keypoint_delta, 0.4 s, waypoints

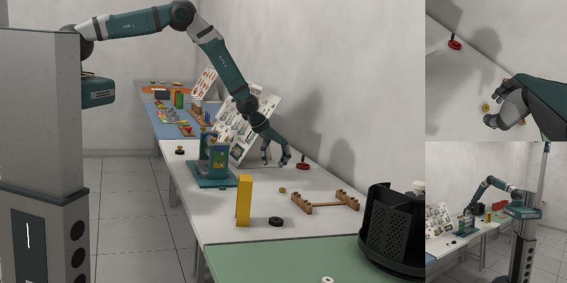R 242 432 1355, -1 100 4, 100 0 3, 37, tips 15 21 124, 21 73 125, 4 72 125. Base. Camera 1389, 2 26 96, 100 -6 0

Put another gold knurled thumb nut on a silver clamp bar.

R539546490501500488501499492t500500500i500500500m500501500 B500500500
